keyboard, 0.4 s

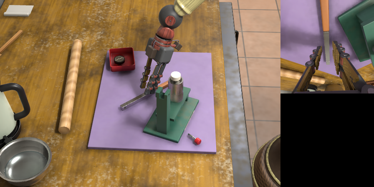R -8 1158 1260, -31 92 -23, 59 -1 -81, 30. Camera 1224, -2 69 73, 100 3 0

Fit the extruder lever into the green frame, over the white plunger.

> a1 f19 x23
